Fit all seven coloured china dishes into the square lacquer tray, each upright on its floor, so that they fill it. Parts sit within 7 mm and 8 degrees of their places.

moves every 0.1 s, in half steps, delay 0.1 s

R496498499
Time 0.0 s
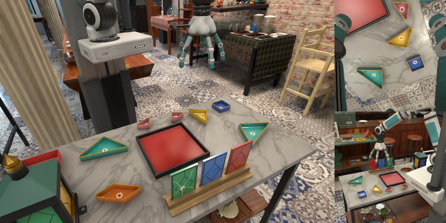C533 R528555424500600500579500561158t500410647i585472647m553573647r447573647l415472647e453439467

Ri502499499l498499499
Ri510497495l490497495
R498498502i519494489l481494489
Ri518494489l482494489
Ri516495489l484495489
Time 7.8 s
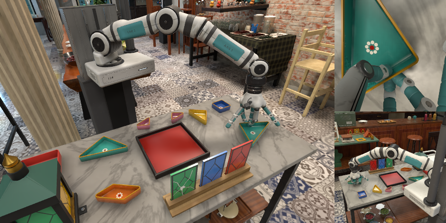C533 R588628415500598482498518598001t500491644i606465635m505506647r494506647l394465635e500523457

R480440497498520500500i494502505l506502505
R463450492500540500500
R445470488500558500500
R430486483500570500500
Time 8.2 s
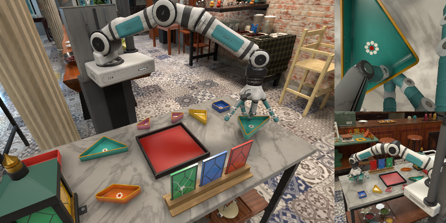C533 R584619414497598482514518597001t500492645i601467639m505506647r494507647l399467639e497516458

R420492480500576500500
R416496479500578500500
R416496481500580500500
R416496481500580502500
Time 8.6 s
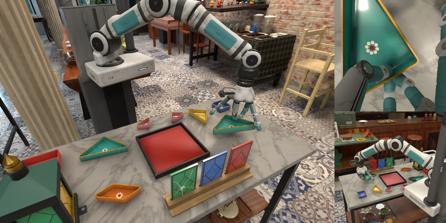C533 R565617409488598487569517570001t500492645i600468640m505507647r494507647l400468640e490505453

R416498479500580502500
R416498479500580502500
R416496479500580500500t500529476r520475474
R416496479500578500500
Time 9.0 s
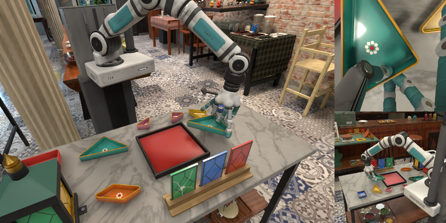C533 R550618406483598495595518525001t500492645i600468640m505507647r494507647l400468640e485500450

R416496479500578502500
R416496479500580502500
R416496479500580500500
R414498479502580500500
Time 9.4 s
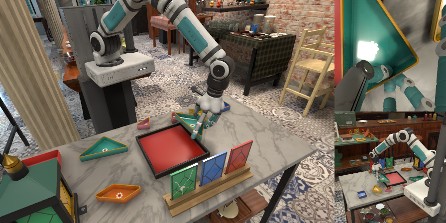C533 R532617401484598506593517467001t500492645i600468640m505507647r494507647l400468640e476493445

R414498479502578502500
R416496479500578502500
R414496481500578502500
R414496481502580500500
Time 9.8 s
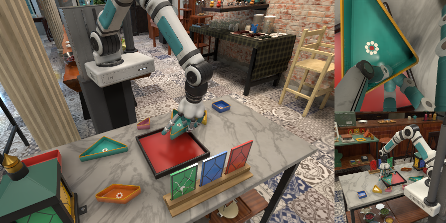C533 R512618396491598515552517416001t500492645i600468640m505507647r494507647l400468640e463486440

R416498481502578500500r520475475
R418498482500576502500
R424498483500574502500
R439498487500560500500
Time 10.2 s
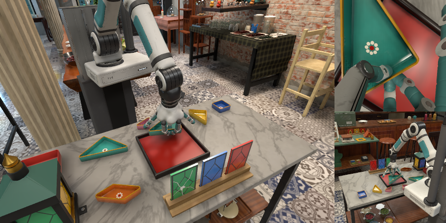C533 R496618392499598518503518402001t500492645i600468640m505507647r494507647l400468640e455482438

R457502492500544500500
R477508494500524500500
R490512499502510500500
hold
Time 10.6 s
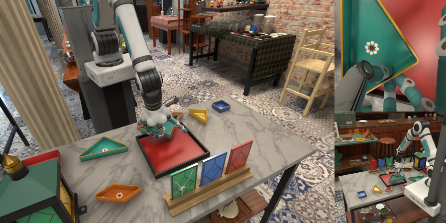C533 R487619390506598517469518407001t500492645i600468640m505507647r494507647l400468640e449480437

R498500500
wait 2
Rt500530475r520476476
hold
R500498502
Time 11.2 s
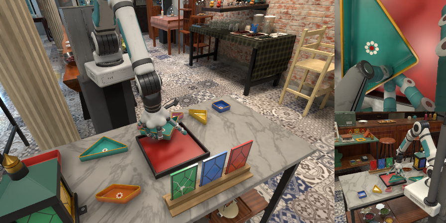C533 R486620390506598517468518407001t500492644i600468640m505507647r494507647l400468640e449481436

R500498502500500498500
hold
hold
R498496500498500500500
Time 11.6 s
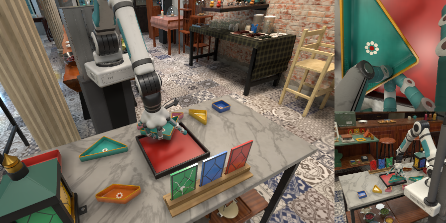C533 R486620390506598517468518407001t500492644i600468640m505507647r494507647l400468640e449481436

R498498500496502499500
R498498500496502499500
R498502500
R498508500498500500500
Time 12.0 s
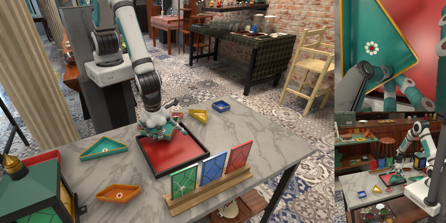C533 R486620389506599514467516407001t500492644i600468640m505507647r494507647l400468640e449481437

R498516502
R498520502
R498522502
R498518500
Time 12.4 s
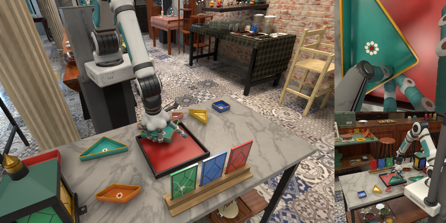C533 R487625389506599514467515407001t500492644i600468640m505507647r494507647l400468640e450482435

R498514502
R497506504
R497504504t500523482m484480481r516481483
R497500504t500509495m494493495r506493495
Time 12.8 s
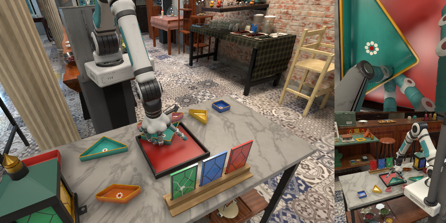C533 R486627390506599514467515407001t500492644i600468640m505507647r494507647l400468640e451484434

Rt500499500m500501500r500501500
hold
Rt500499499m500500499r500500499
Rm500500499r500500499
Rt500498499m501501499r499501499
R498500502t500497500
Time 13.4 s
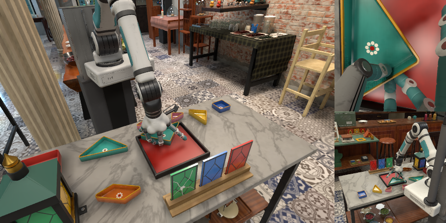C533 R486628390506599514467515407007t500489644i600468640m507510647r493510647l400468640e451484434

Rm501501500r499501500
Rt500498501i505498496m502502500r498502500l495498496
Rt500499502i507498495l493498495
R498496500i509497492l491497492
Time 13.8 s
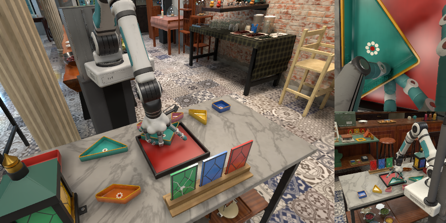C533 R486628390506599514467515407012t500486645i602467639m508511647r491511647l398467639e451484434

R498494500i507498494r500501500l493498494
Ri506498494l494498494
R498496502t500499500i505498496l495498496
hold
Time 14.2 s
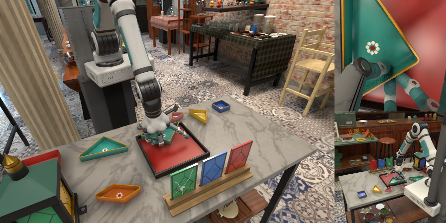C533 R486627390506599514467515407014t500486646i610464631m509512647r491512647l390464631e451484434

hold
R498490500
R498478502
R499462504
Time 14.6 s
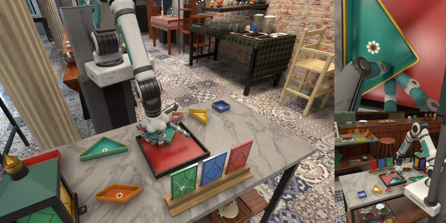C533 R486626390507599514467515407014t500485646i613463629m509512647r491512647l387463629e451483434

R503456509498494502500
R513468524496480501500
R521484546496466501500
R534494568494448501500
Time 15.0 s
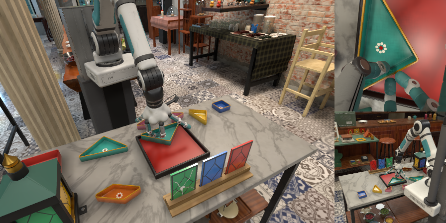C533 R489619395504599512480512403014t500485646i612463629m509512647r491512647l388463629e450478442

R546496586492436501500
R550498597490432500500
R552498601490432499500
R548498598490432497500
